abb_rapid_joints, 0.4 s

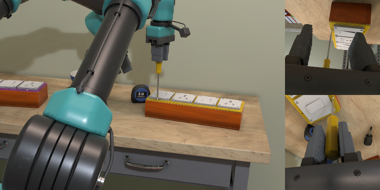R joints -25 61 52 -19 77 -55, 767 18 214, 0 -1 -100, -100 7 0, 20. L joints -4 54 62 13 67 -91, 761 163 147, -4 -53 -85, 100 -2 -4, 57. Camera -400 -595 506, 82 48 -31, 51 -86 3
T_ROB_R: MoveAbsJ [-25.4,61.2,51.8,-19.0,76.8,-54.5], vmax, fine, tool0;
T_ROB_R: g_MoveTo 20.5;
T_ROB_L: MoveAbsJ [-4.1,53.5,61.7,13.1,67.1,-91.4], vmax, fine, tool0;
T_ROB_L: g_MoveTo 56.7;

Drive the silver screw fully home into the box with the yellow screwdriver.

T_ROB_R: MoveAbsJ [-25.4,60.9,53.1,-18.9,75.7,-6.1], vmax, fine, tool0;
T_ROB_R: g_MoveTo 0.0;
